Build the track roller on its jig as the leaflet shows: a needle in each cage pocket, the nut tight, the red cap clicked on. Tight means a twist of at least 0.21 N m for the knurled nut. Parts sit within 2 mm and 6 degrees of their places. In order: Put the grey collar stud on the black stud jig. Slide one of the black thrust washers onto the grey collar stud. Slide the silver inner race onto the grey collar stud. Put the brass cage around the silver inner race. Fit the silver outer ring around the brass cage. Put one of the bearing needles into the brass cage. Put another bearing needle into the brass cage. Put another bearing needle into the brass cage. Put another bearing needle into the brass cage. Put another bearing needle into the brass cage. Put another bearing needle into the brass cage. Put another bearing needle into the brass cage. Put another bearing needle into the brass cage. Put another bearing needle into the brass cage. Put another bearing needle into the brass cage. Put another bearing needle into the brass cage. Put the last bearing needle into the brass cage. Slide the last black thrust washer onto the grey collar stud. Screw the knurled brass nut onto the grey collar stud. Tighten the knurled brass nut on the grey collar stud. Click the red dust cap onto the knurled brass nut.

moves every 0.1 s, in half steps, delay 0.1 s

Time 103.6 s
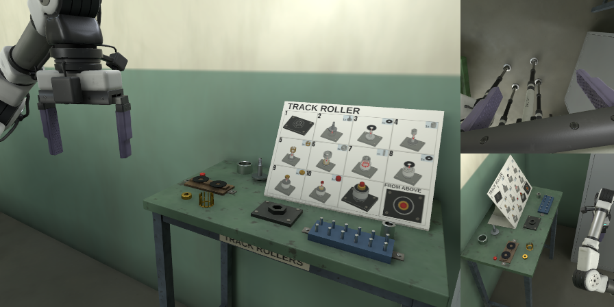C516 R446538372499600500599501484110e379524416

hold
R500496500
R500488500e500488500
R500476500e500474500
R500462500e500462500
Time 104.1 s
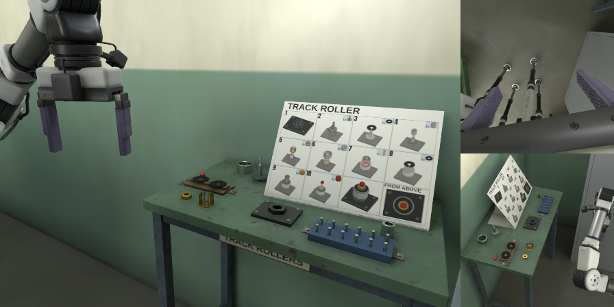C516 R446536372499600500599501484110e379523416

R500452500e501456498
R500446500e502452497
R500450500e501454498
R500456500e500456500
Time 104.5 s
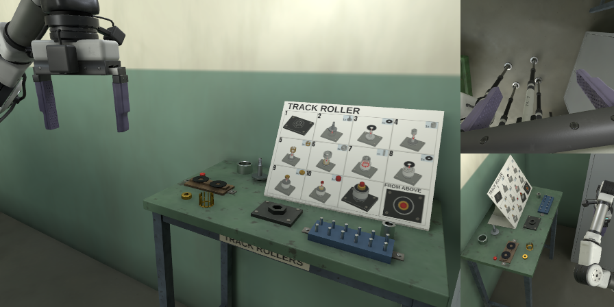C516 R446527372499600500599501484110e379514416

R500458500e500456500
R500456500e500456500
R500456500e500456500
R500456500e500456500
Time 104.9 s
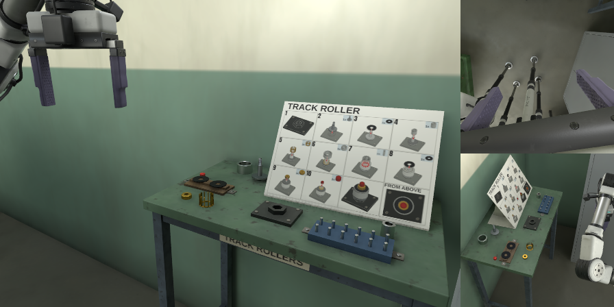C516 R446517372499600500599501484110e379505415

R500456500e500456500
R500458500e500456500
R500456500e500456500
R500458500e500456500
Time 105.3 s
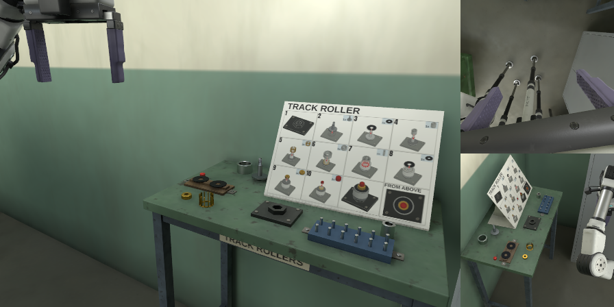C516 R446508372499600500599501484110e379496415

R500456500e500456500
R500458500e500456500
R500462500e499458502
R500470500e496462505
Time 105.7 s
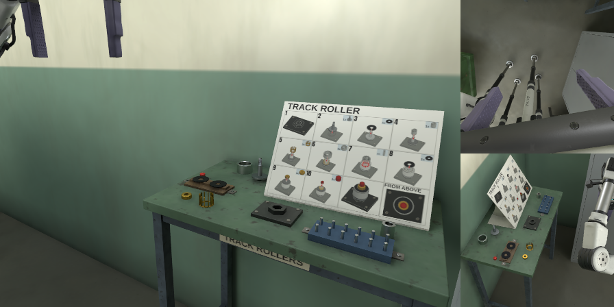C516 R446500372499600500599501484110e379487415

R500482500e498476503
hold
hold
hold
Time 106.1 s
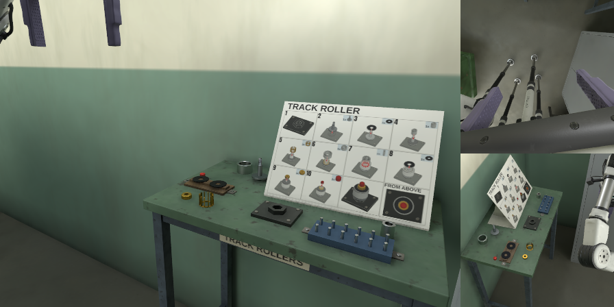C516 R446497372499600500599501485110e379482416

hold
hold
B502499498
B509495492
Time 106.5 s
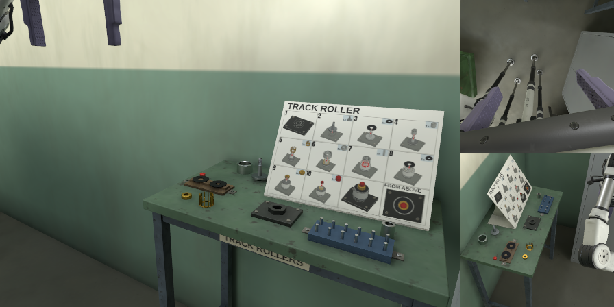C516 R446497372499600500599501484110e379482416

B519488482
B530481472
B539474462
B547469455
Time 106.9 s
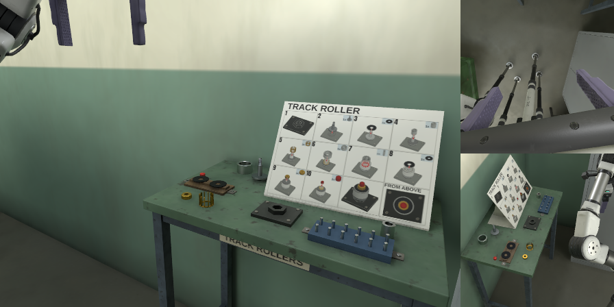C516 R457496375499600500598500479110e390482421

B553465449
B556463446
B557462445
B556462446
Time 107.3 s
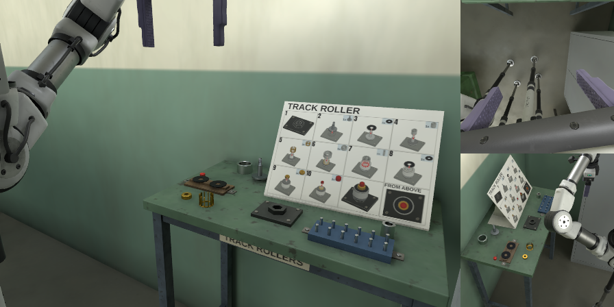C516 R488497379499600500594501465110e426482434

B553464449
B547468454
B540473461
B532480469
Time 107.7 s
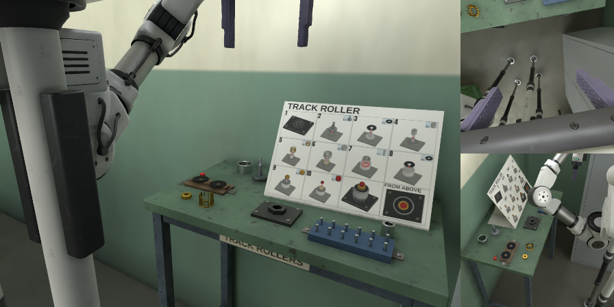C516 R518497379499600500588501452110e466482442

B522486478
B511493489
hold
hold
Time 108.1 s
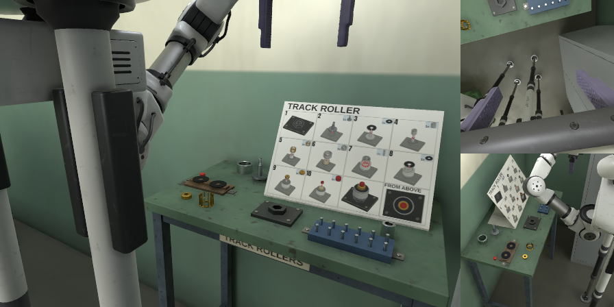C516 R529497378499600500585501447110e484482444

hold
hold
hold
hold
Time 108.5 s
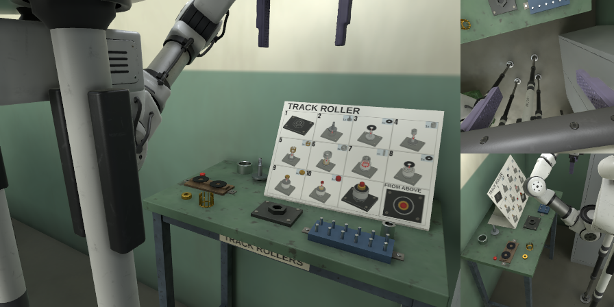C516 R528497378499600500585501447110e484482444

hold
E512507
E539523
E571542
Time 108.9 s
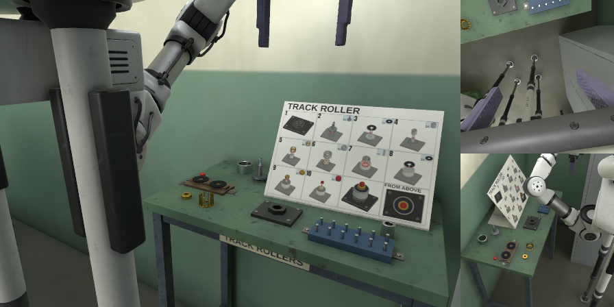C516 R528496378499600500585501447110e484482444

E593556
E594556
E571543
hold
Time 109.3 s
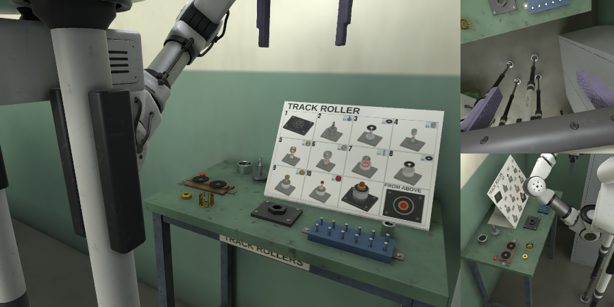C516 R528496378499600500585501447110e484482444

hold
hold
hold
hold
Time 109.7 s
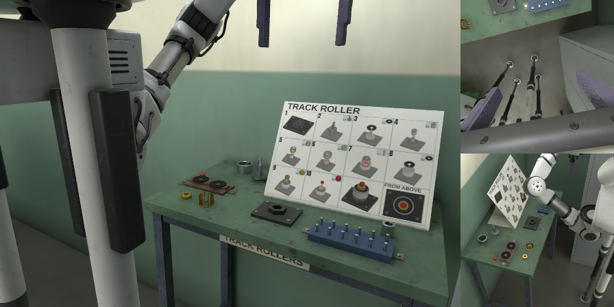C516 R528496378499600500585501447110e484482444

hold
R499502504500500500460
R493512523500496500460
R487524549498492499460
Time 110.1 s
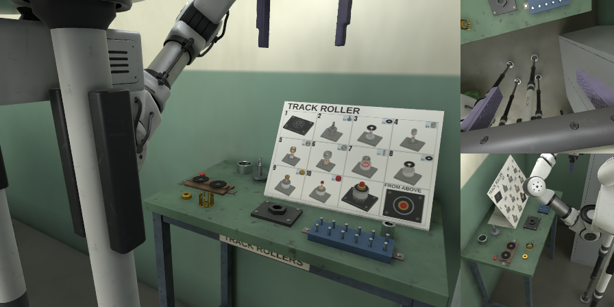C516 R528497378499600500585501447110e484482444

R481536575497490500500e448542553
R475544592496488502460e431548557
R473548597496486502460e421550554
R472548599496486502471e418550548
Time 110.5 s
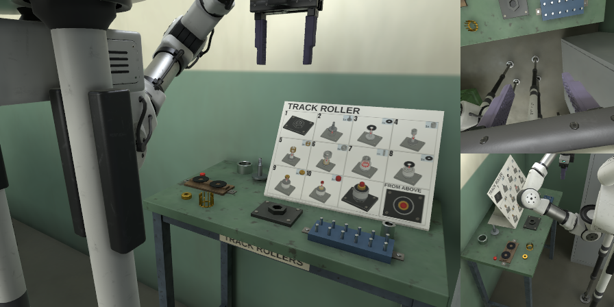C516 R525503392499600498588500453071e474490454

R472548599496484502500e414544537
R472548599495484503500e394524523
R474548599495484503500e384506507
R474546599496482502500e397510502
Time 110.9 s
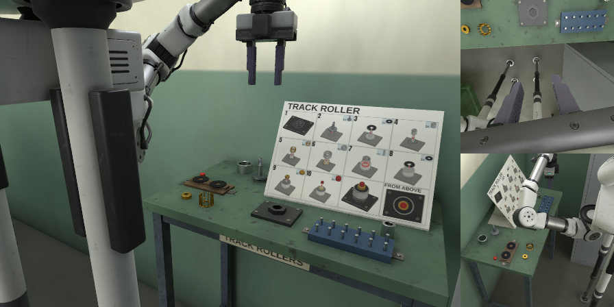C516 R519515415498600493593500465042e455499462

R474546599496482502500e406512497
R473548600495480503500e420518495
R473548600495480503500e424508488
R473548597494480500500e435516490
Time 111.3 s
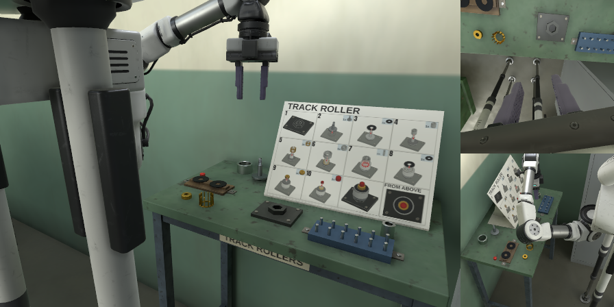C516 R514525435497599489597500478042e435501462

R474546599494480500500e447522495
R476548597494482500500e455512491
R480550598494482500500e465508492
R483552598496480499500
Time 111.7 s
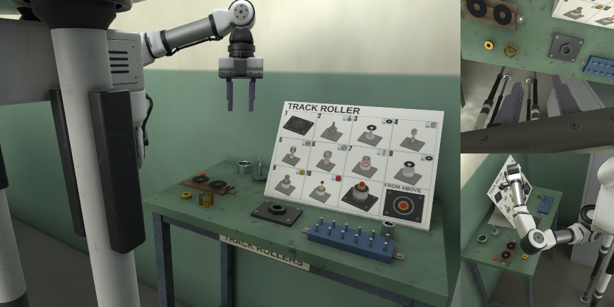C516 R509534455499599484600500491042e424505460

R488556598494480500500
R497560597494482500500e507532514
R508564593494484500500e516508509
R519566586497484500500e527508512
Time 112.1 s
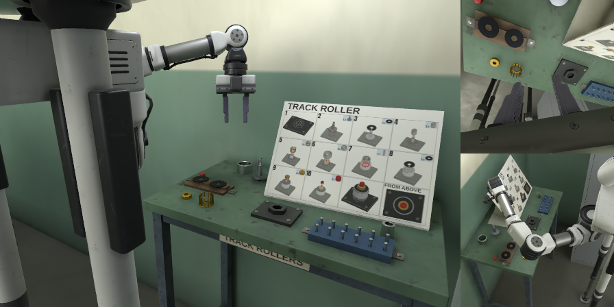C516 R507545473501598480600500503042e421510461

R538570576498484499500e543522520
R554574566497484497500
R564576557496486499500
R567574548497488500500
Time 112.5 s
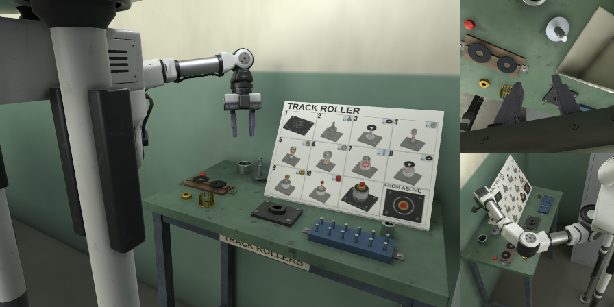C516 R515561491504597476599500516042e429515465

R555564534498490499500
R539552519498492499500
R519530508
R509510502501498498500
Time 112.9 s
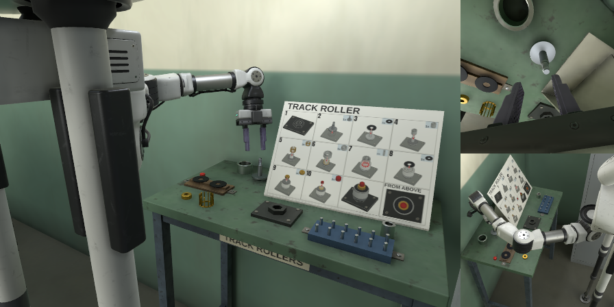C516 R525573497505596474598501522042e441522469

hold
hold
hold
hold
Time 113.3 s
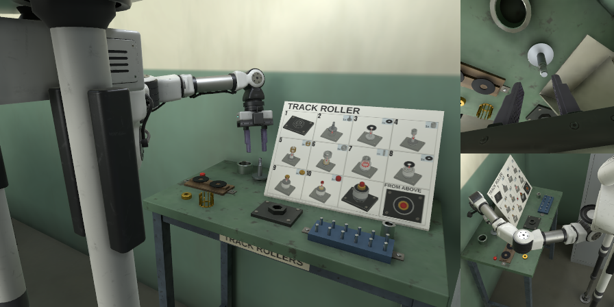C516 R525573497506597475597500523042e441523469

R513522498
R525544495
R522562495
R510566498
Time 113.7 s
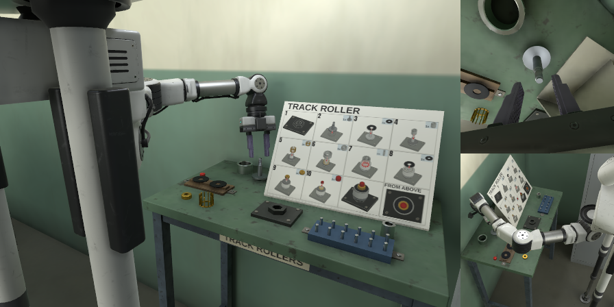C516 R527578497506597475597500523042e443525469

R498562499
R498552499
R500530500
hold
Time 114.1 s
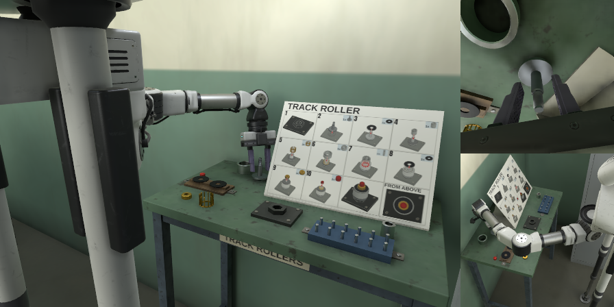C516 R528591496506597475597500523042e443531470

hold
R500498500500500500464
hold
hold
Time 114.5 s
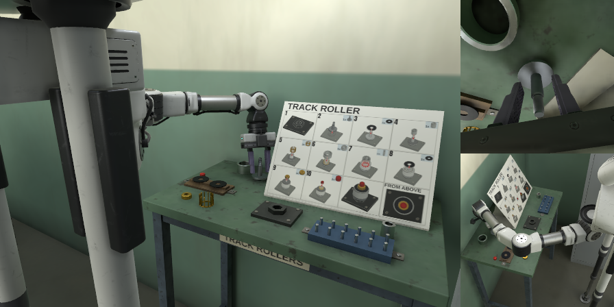C516 R529591497506597475597500523042e443532470

hold
hold
hold
hold
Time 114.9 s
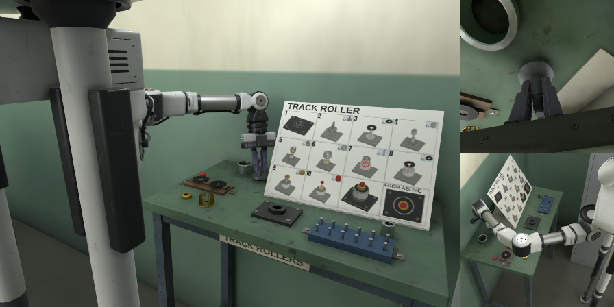C516 R529591497506597475597500523015e444532470

hold
R500472500500498500500
R497444495500494500500
R485424477500490500500
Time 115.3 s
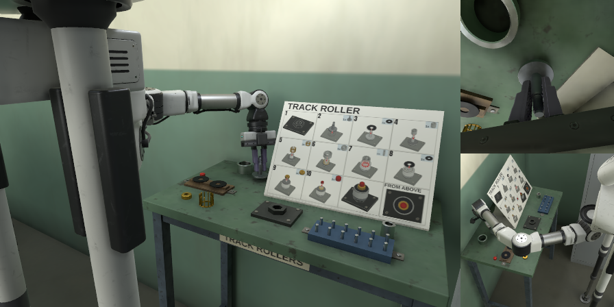C516 R529588497506597475597500524015e444531470

R472426456500486500500
R460448430500484500500
R457474409498482499500e416474479
R472494393498480499500
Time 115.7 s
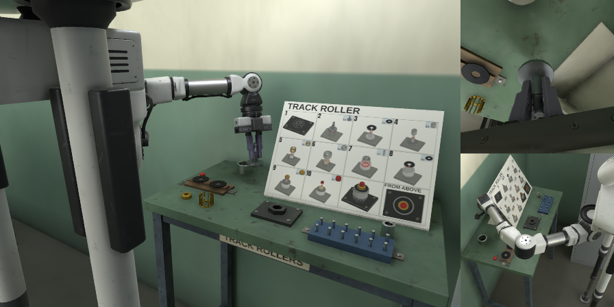C516 R524576488508597476595500532015e434524468

R495496386497478500500
R519498385497478500500
R532498388498476499500
R542500389500478500500
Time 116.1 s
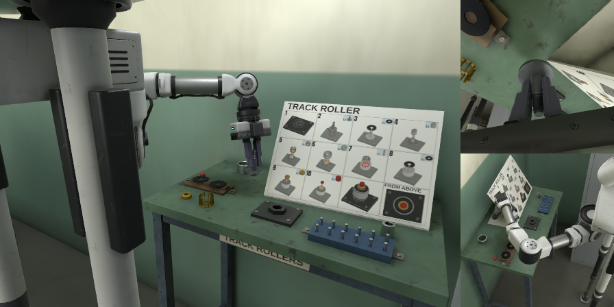C516 R521576466512597477589500546015e424520465

R546500390500478500500
R546508395498480499500
R544518404498482499500
R531532432498486499500
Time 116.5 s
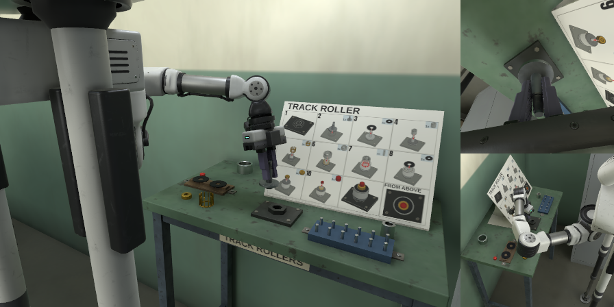C516 R529576444515597480581500559015e429515465

R518538460498490499500
R507528485
hold
hold
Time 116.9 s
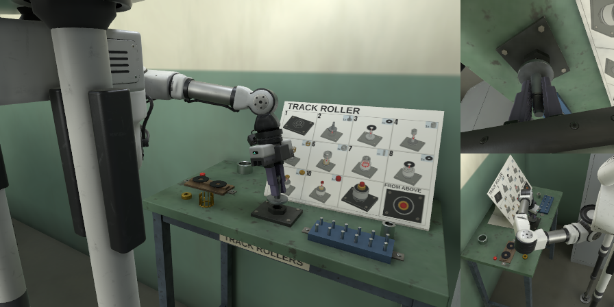C516 R533583434517597480576500565015e435516467

hold
R500502503
R502508504
R502512504
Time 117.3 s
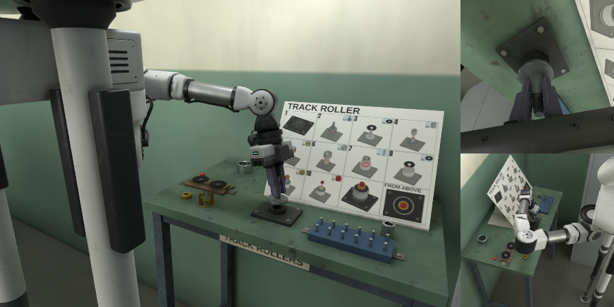C516 R533584434517597480576500565015e435516467

R502514501
R500510500
R500506500
R500504500500508500500
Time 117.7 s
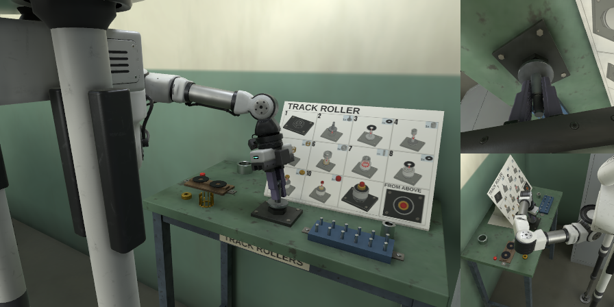C516 R534586435517597480576500565015e436518467

R500504500500522500500
R498504499500534500500
R498504499500538500500
R498502499500540500500
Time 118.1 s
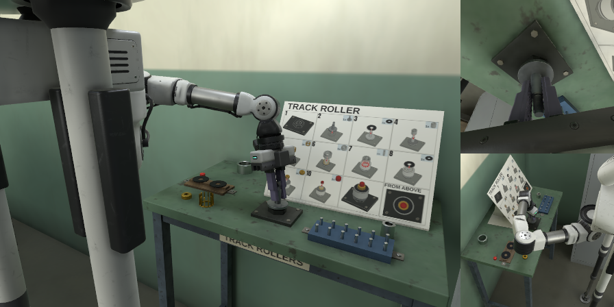C516 R534587435513597477586500551015e437520468

R498502499502540501500
R498504499502540501500
R497502500500540500500
R497502500500540500500
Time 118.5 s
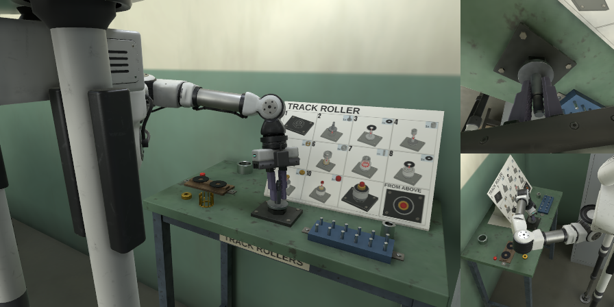C516 R533587434506597475597500526016e440522469

R498502499500540500500
R498500499502540501500
R498502499500540500500
R497502500500540500500
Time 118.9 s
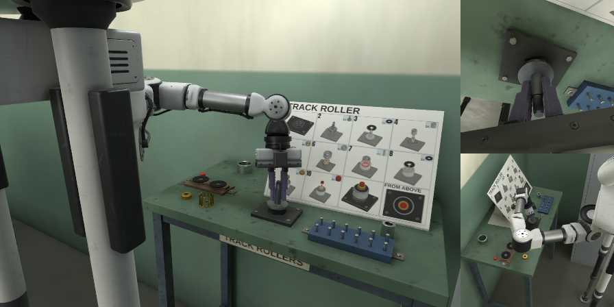C516 R533588434499597474600500498016e444524469

R497502500500540500500
R497502500500540500500
R497502500500540500500
R497500500500538500500
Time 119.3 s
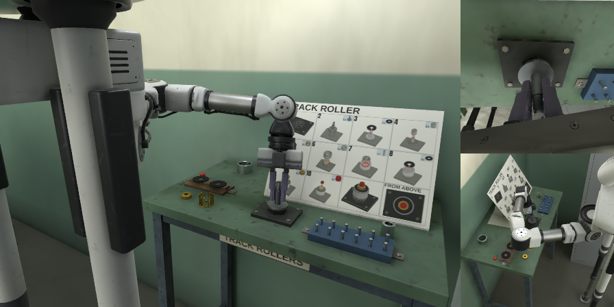C516 R533588434492596475596500470015e448526470

R497502500502540501500
R499502502502532501500
hold
R500502500500504500500
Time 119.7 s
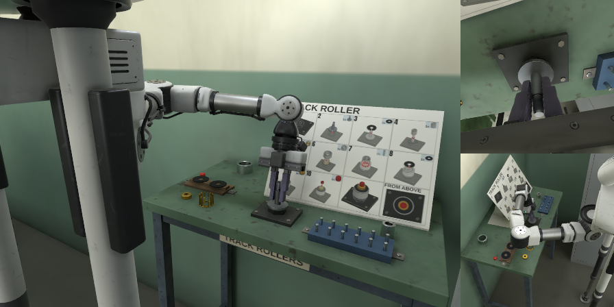C516 R532588434486597478586500449015e452526470

hold
hold
R500502500501496498500
R498506499501492498500
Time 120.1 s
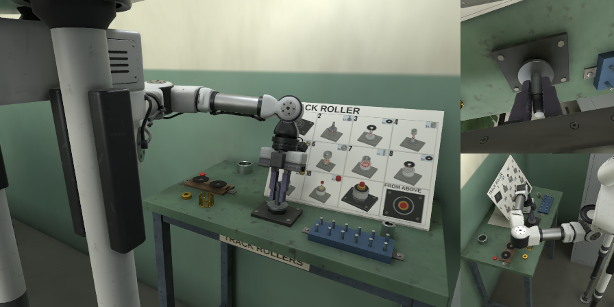C516 R532588434486597478586500448015e452527470

hold
R498504499500498500513
hold
hold
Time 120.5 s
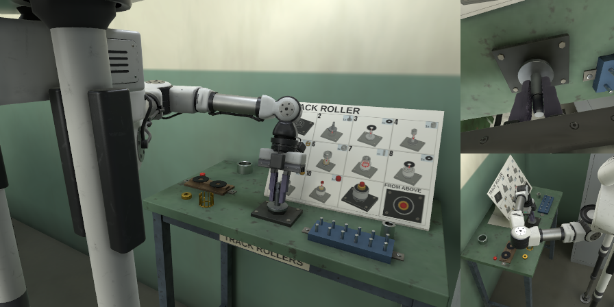C516 R532589434488597478587500451015e451527470

R500502500
hold
hold
R500500500
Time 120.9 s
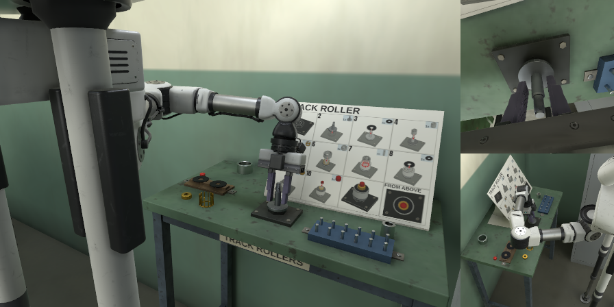C516 R532589434488597478587500451028e451527470

hold
hold
R500474500
R500446500500500500540
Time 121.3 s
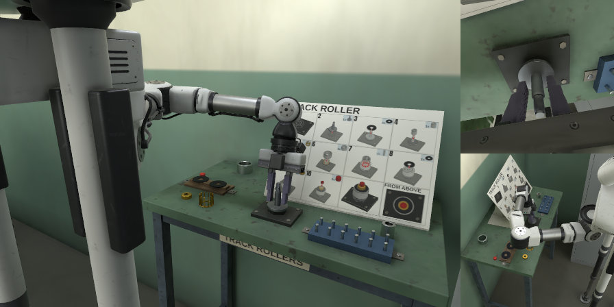C516 R532589434488597478587500451028e451527470

R500430500500498500540
R497432503500496500540
R483448520501484498540
R465468538505470497540
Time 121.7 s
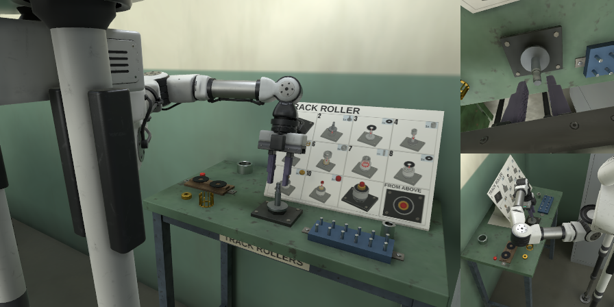C516 R532575435489597478588500453031e450521469

R444486560508456496540
R432494574510450498500
R428500583511444499500
R425502586513440500500
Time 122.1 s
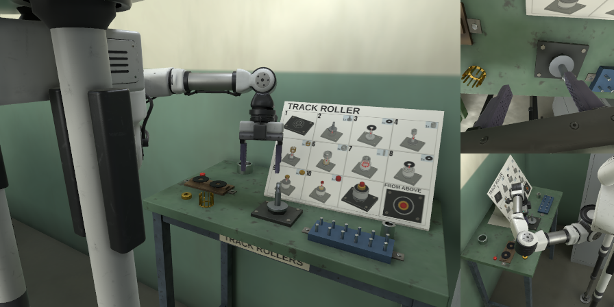C516 R521572448497598481598499483078e434518467

R422502586514438502500e406476463
R422504586514438502500e419474460
R423510585513440503500
R426522582512442505500
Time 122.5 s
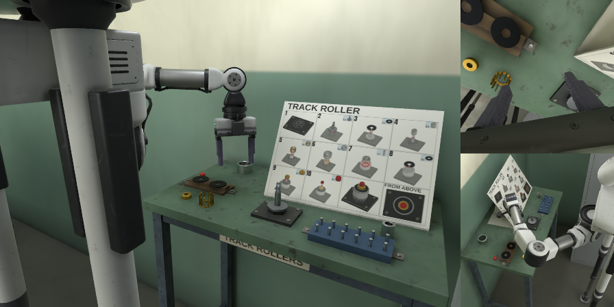C516 R505573466503600491596500526078e415513460

R439546566510448506500
R454566548509456505500
R475570526506470502500
R491560511504482501500
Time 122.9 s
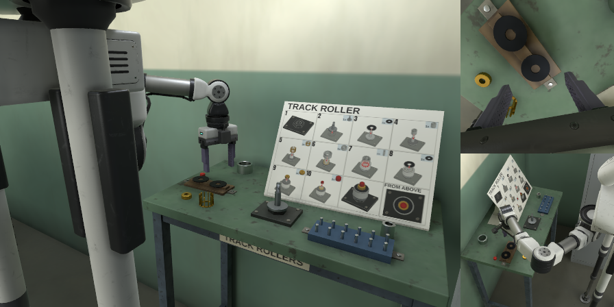C516 R494581477501600498583500556078e406514455

R499536502
R500512500502498501500
R500500500
hold
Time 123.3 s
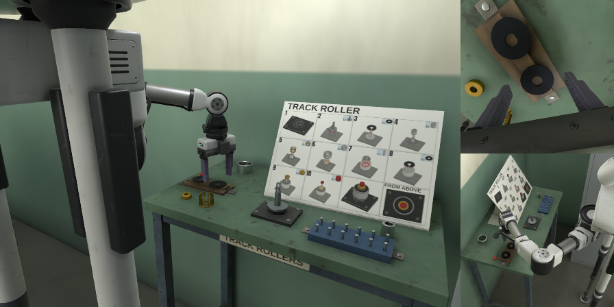C516 R493590479500600500578500562078e405517456

R501504498
R503520497
R501536496
R501530496
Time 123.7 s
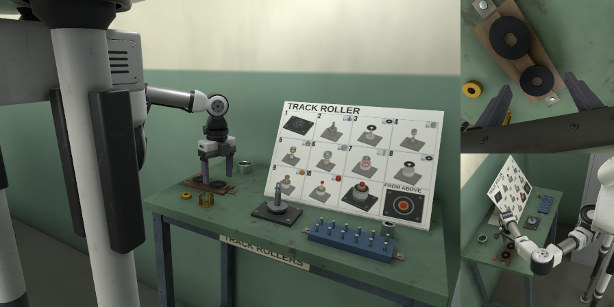C516 R493592479500600500578500562078e406517456

hold
hold
R500498500500500500463
R500500500
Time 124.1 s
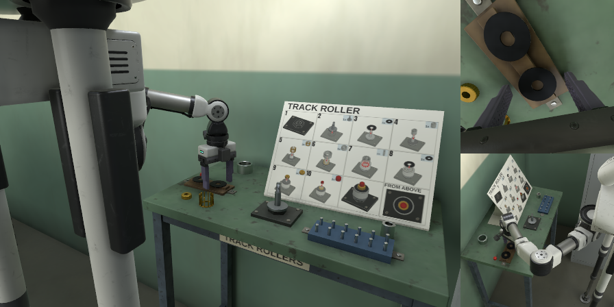C516 R493595478500600500578500562078e406519457

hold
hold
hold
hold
